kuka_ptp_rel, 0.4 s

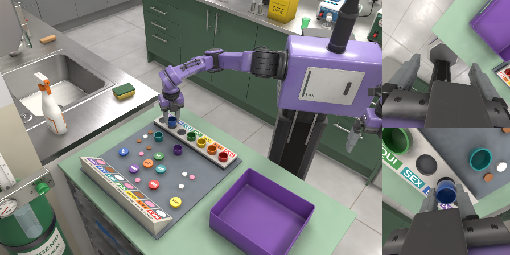R joints 119 141 75 120 -59 -133 2, 189 -589 958, -1 0 -100, 46 -89 0, 37. L joints 155 2 37 82 12 -95 65, 487 44 1206, 0 0 -100, 0 -100 0, 94. Torso joints 782. Base. Camera 1192 -340 1845, -73 -12 -67, -17 98 1

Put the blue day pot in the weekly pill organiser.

R: PTP_REL {A1 -1.54, A2 0.09, A3 -1.38, A4 -0.32, A5 -3.14, A6 4.56, A7 -2.84}
R: GRIP(32.8)
L: PTP_REL {A1 0.02, A2 -0.02, A3 0.02, A4 -0.13, A5 0.10, A6 -0.18, A7 0.06}
SET_torso({t1 -0.9})
